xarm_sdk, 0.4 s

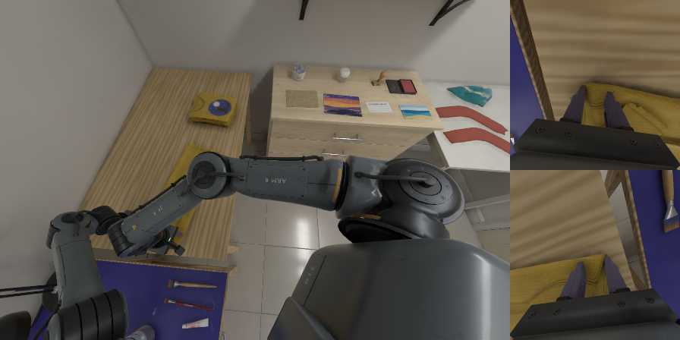R 485 99 23, 0 0 -100, -30 95 0, 36. L 626 141 24, 0 0 -100, 30 -95 0, 36. Base. Head -56 65. Camera 194 -51 772, 24 -35 -90, -83 -56 0
right.set_servo_cartesian([484.6, 99.5, 23.4, 179.9, 0.3, -162.5])
right.set_gripper_position(325)
left.set_servo_cartesian([626.5, 141.1, 24.2, 179.9, 0.2, 17.7])
left.set_gripper_position(326)
base.move(0.0, 0.0, 0.0)
head.move(-55.9, 64.8)

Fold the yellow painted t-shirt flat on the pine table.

right.set_servo_cartesian([484.5, 99.8, 22.0, 179.9, 0.2, -162.6])
left.set_servo_cartesian([626.1, 141.3, 21.6, 179.9, 0.2, 17.8])
